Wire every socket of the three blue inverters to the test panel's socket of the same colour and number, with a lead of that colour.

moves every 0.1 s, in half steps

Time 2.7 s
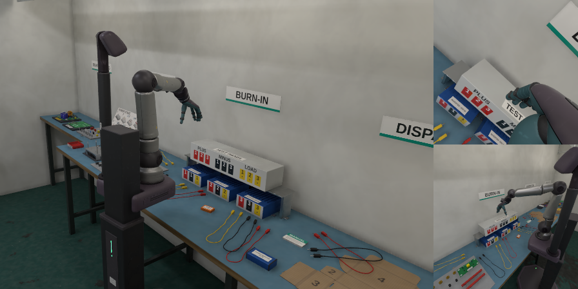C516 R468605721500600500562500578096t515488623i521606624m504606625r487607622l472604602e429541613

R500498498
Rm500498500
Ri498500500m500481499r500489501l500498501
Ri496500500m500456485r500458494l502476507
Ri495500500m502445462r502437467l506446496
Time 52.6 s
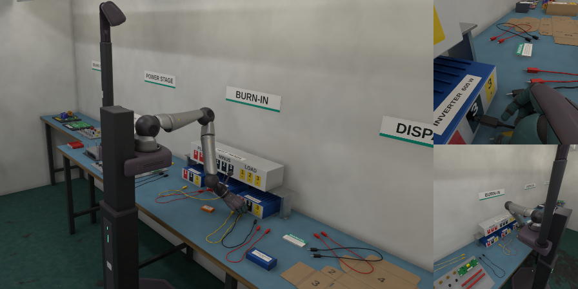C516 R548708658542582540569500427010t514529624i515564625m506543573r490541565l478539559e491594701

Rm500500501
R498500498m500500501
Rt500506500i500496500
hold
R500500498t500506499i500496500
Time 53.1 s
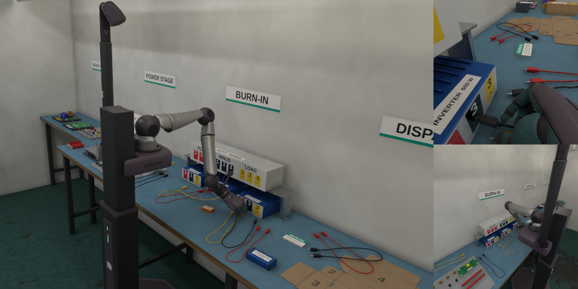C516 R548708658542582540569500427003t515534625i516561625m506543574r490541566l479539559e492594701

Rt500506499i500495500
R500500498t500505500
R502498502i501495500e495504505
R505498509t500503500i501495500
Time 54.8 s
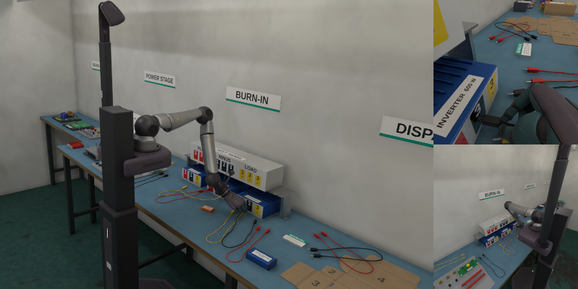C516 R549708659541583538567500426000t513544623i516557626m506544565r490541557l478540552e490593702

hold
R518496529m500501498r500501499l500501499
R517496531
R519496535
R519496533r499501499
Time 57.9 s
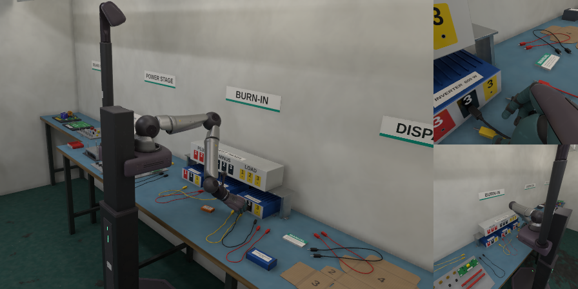C516 R543702650522582553593500462016t515525624i515568626m507543574r490540566l478539560e500597689

R507522532t501509498i501489497m500500498r500500498l501500498
R508538538500502502500t500503499i500496499m499500500r500500499l501500499
R507546532500502502500t501510498i501491498m500500498r500500498l500500498
R505544521t500500501i500501501m500500501r500500501l500500501
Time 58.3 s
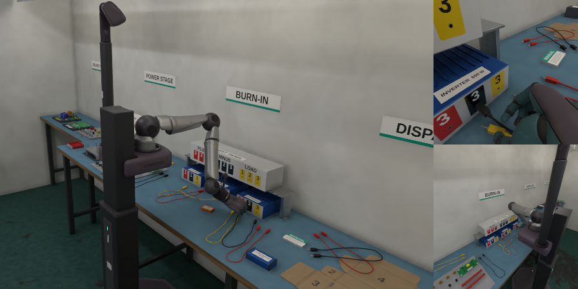C516 R544707655522582553592500462006t516531623i516561624m506543573r490540565l479539559e499599691

R500536510t500508498i501493498m500500498r500501499l500500499e498532500
R497524504t499494502i499508502m500501502r500500502l500500501e498522502
R498514502i498510503r500500501e498518500
Rt499492502i497513504m500500502
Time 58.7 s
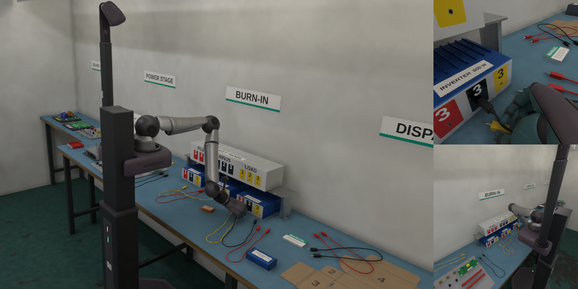C516 R545711656522582553592500461006t515531624i516560624m506544574r490540566l478539559e499602691

Rt500497501i497512503
Ri499504500
hold
R498500498t500507500i501494500
R498496498i500495500
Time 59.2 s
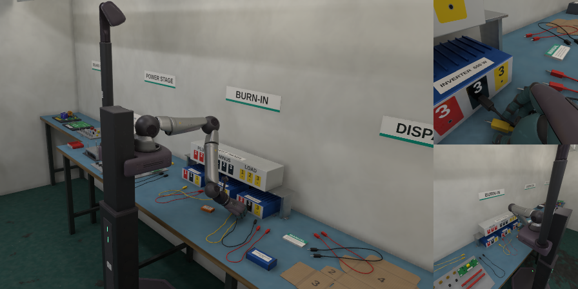C516 R545712656522582553592500462011t516529625i515566626m506543574r490540566l478539559e499603691

Ri500494500
R498494500t499506500i501493500
Rt500505500i501494500
Rt500503499i501496499
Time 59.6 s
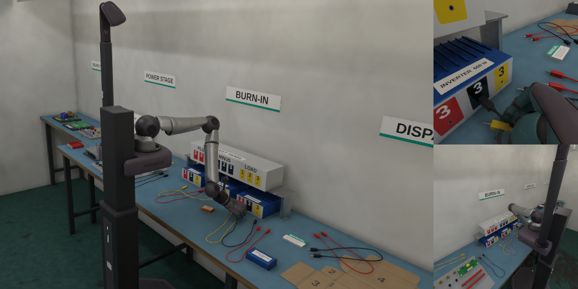C516 R544711656522582553592501462002t515535625i516560627m506543574r490540566l478539559e499602691

R498490498t501510496i501491496m500500498r500500499l501500499
R498478498t502516493i503485493m500500497r500500497l501500497
R500464498t502518493i503483493m500500497
R500454500i503482494m500500497r500500497
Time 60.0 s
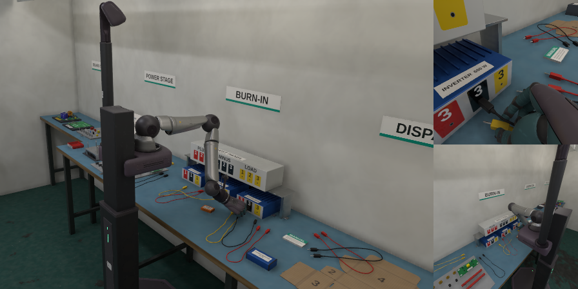C516 R544709656522582553592501461000t516537624i517559625m506543572r490540563l479539557e499600691

R500456500m500500497r500500497l501500498e495466507
Rm500500497l501501498
Rt501516494i503480492m500500497r500500497l500501498
Rm500500497r500500497l500500498
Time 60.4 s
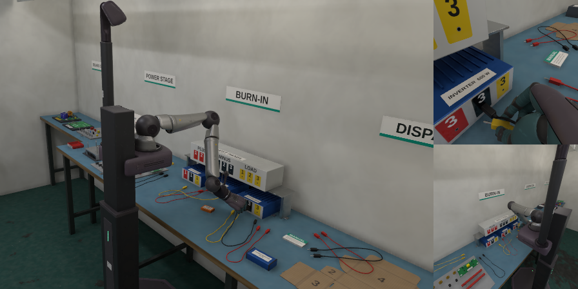C516 R545705657521582553592501462000t516539623i515561627m507544568r490540560l479540555e498596692

hold
Rm500500497r500501498l500501498
R499484492
R499470480500512498500
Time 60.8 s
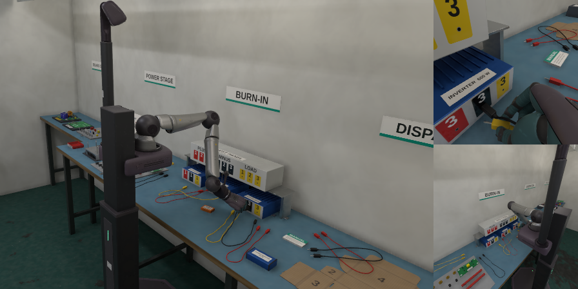C516 R545705657521582553592501462000t515539623i515561627m507544565r490541558l479541552e498596692

R502458466500524498500m500501498r499501499l500501499
R510460451500542498500
R520472438498558498500e493464505
R530484428496568497500r500501499l500500499e490476511
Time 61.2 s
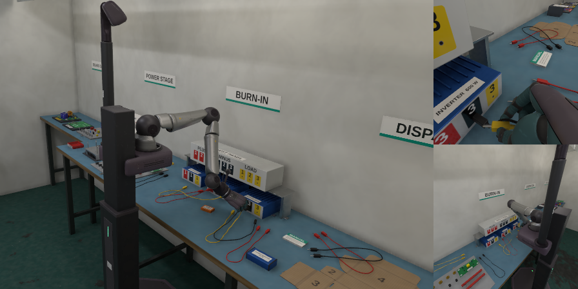C516 R547701652530582548584501446000t513538624i516560626m507545563r490541557l478542551e498590692

R536508443498566500500e487496518
R542534480498550502500
R545544509500532502500
R539536525
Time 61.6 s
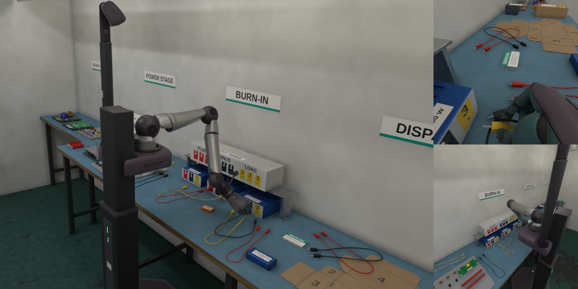C516 R554703645543583536563501422000t513537624i516559626m507545563r490542556l478542551e496591695

R532522526
R519508517
hold
R502500502
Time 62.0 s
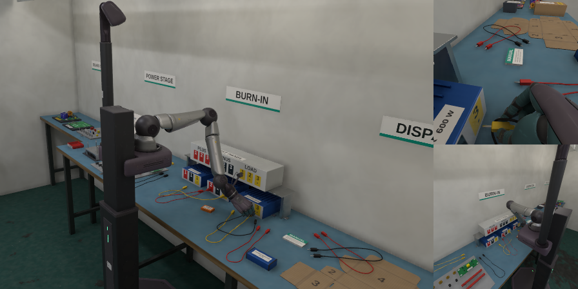C516 R558706649544583535561501421000t513537624i516559626m507545563r490542556l478542551e495593696

hold
hold
R500498500498506500500
R500498500498514500500
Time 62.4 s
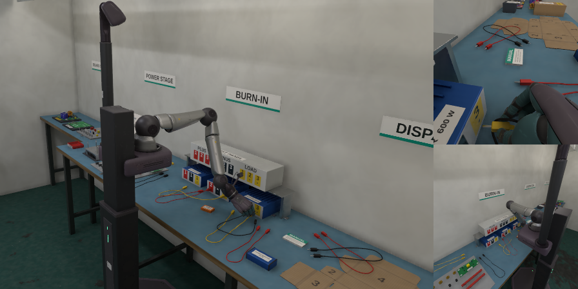C516 R558706649544583534560501420000t513537624i516559626m507545563r490542556l478542551e495593696

R502498502498522500500
R502498502498524500500
R502498502498522500500
R500498502498518500500
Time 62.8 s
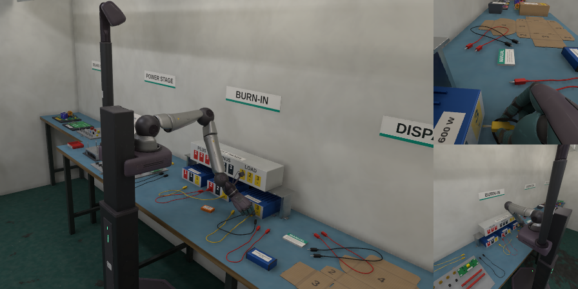C516 R559706649548583527549500413000t513537624i516559626m507545563r490542556l478542551e491594701

hold
hold
R500498498
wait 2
R502498498500500502500
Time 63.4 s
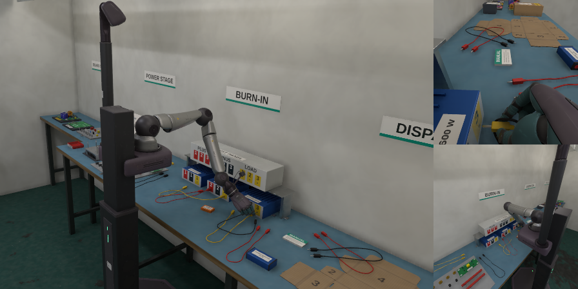C516 R559706649549583525546499411000t513537624i516559626m507545563r490542556l478542551e489595704

R504498501
R506498503502500502500
R507500505
R509500506
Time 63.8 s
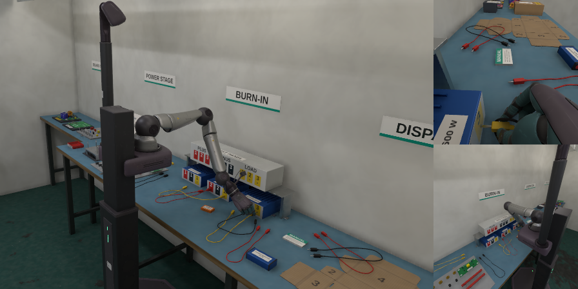C516 R560706650548584525546500411000t513537624i516559626m507545563r490542556l478542551e490594703

R509500506
R509498506
R507498507
R507498507
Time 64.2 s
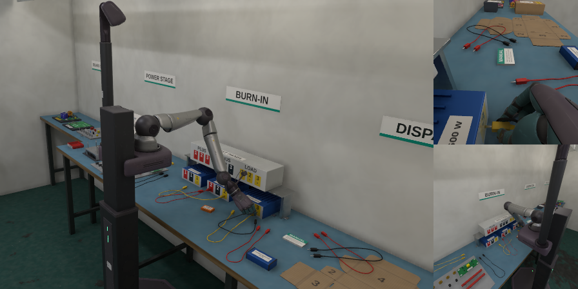C516 R561706651548584525546500411000t512537624i516559626m507545563r490542556l478542551e489594703

R507500507
R507500507
hold
hold
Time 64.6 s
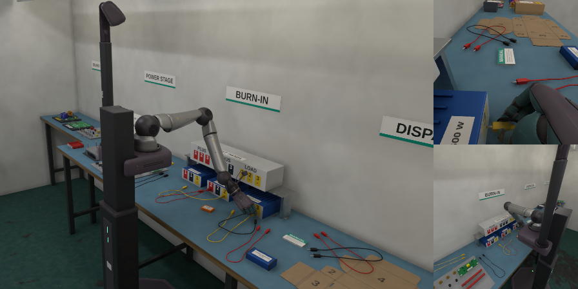C516 R561706651548584525546500411000t511538624i516559626m507545563r490542556l478542551e489595703

hold
Rt506525490i505473488r500501500l501500501
R505498507t508533484i507466482
R507498509500502498500
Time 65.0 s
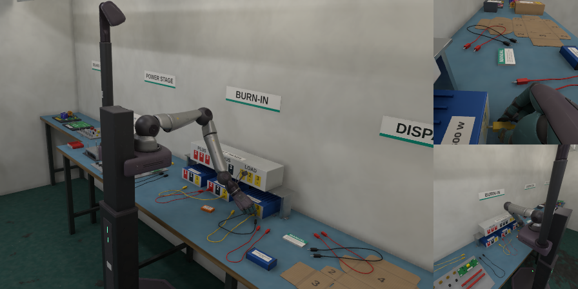C516 R561706651548584525546500411000t511539623i516559626m507545563r490543556l478542551e489595703

R506498511
R508500513500504500500l500500499
R508500513500506500500
R508500513500506500500
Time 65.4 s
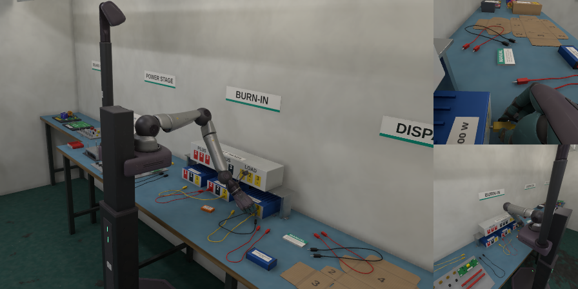C516 R562706652548584523543500410000t510539623i516559626m507545563r490543556l478542551e487596705

R510498516502506498500
R511498518502504498500
R511500518502504498500
R511500518
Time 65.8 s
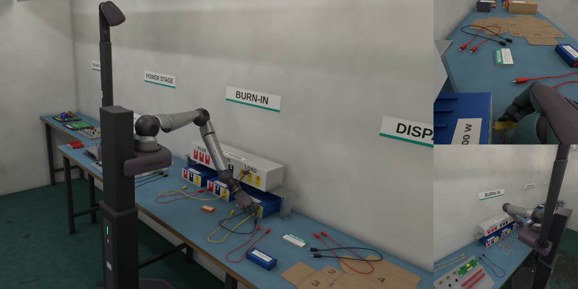C516 R563706653549584522540500408000t508540623i516560626m507545563r490543556l478542551e485597707

hold
R510500514
hold
hold
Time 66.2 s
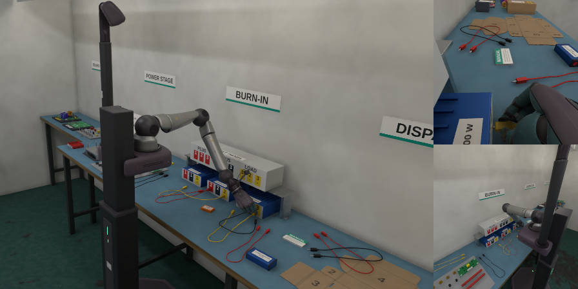C516 R563706653549584521539500408000t507541622i516560626m507545563r490543556l478542551e485597708

R503500507t511527487i507468484m500500501l500500501
R498500502t509513495i503481492m500498503r500498504
R496500501t508496501i501498498m500500506r500496505l501498505
R496500499t507490502i500504500m500499506r500498505l501497508
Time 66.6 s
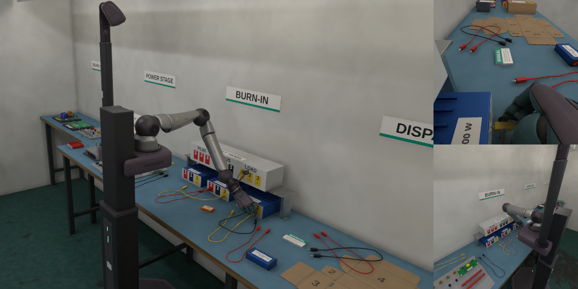C516 R562706653550584522540500408000t511537623i516561625m507544567r490540560l479540554e485597707

R495502495500492498500t507490502m500500505
R492502489500484498500t505491501i500503500r500500502
R487504480500474498500t501497500m499500502r500500502e542486456
R486504475503466496500t499500500i499500500m499500502r500500502e549488445
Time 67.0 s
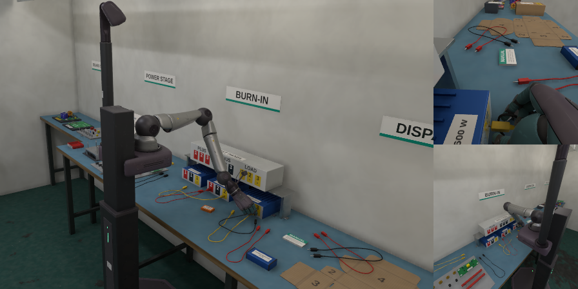C516 R561706651548584526548500413011t516528624i516564625m506543571r490540563l479539559e489595704

R485506477503462496500m500500502r500500502e550492441
R485506479505462497500t499501500i500499500m500500502r500500502e548498439
R487506482502468498500m500500502r500500502
R488504484502474498500
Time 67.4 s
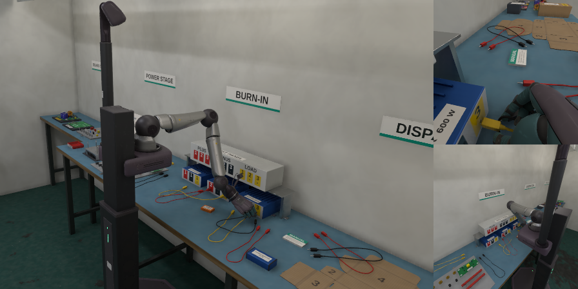C516 R559708648543582537565500424009t515529624i515564626m506543574r490540566l479539559e496594695

R491502490
Rt500501500
hold
R498500498500498500500t499501500
hold
